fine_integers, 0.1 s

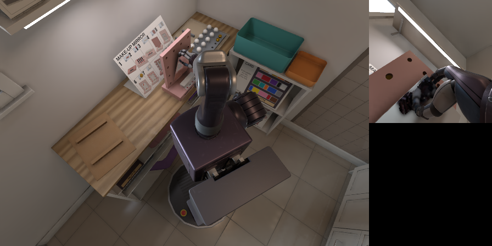R 600 -190 1027, 89 43 -15, 13 7 99, 61, tips 12 3 104, 20 76 105, 5 76 105, -9 34 55, -18 33 49. Base. Camera -110 130 1817, 40 -17 -90, -46 -89 -4
60045,-18961,102671,10417,16624,14303,6067,1212,284,10418,1978,7596,10505,521,7627,10516,-865,3414,5529,-1827,3307,4943,0,0,0

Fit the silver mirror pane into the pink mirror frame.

60072,-18970,102530,10227,16247,14619,6093,1227,246,10417,1974,7621,10502,516,7654,10517,-870,3432,5530,-1791,3313,4901,-4,-5,0
